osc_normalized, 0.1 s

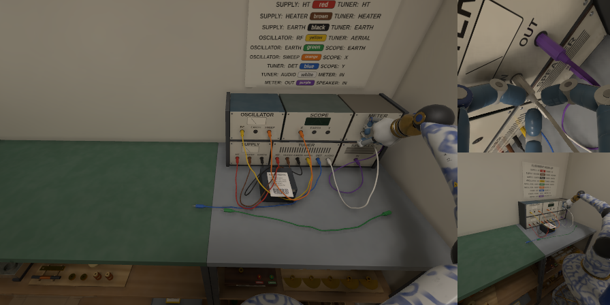R 666 -346 182, 70 2 -71, -71 -3 -70, 20, tips 0 -18 133, 15 9 133, -16 9 133. Base. Head 1 39. Camera 26 153 622, 78 2 -63, 2 -100 0

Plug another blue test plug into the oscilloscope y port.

[-0.021, 0.000, 0.018, 0.000, 0.000, 0.007, 0.74, 0.000, 0.000, 0.000, 0.000, 0.000, 0.000, 0.000, 0.000, 0.000, 0.000, 0.000, 0.000, 0.000, 0.000]
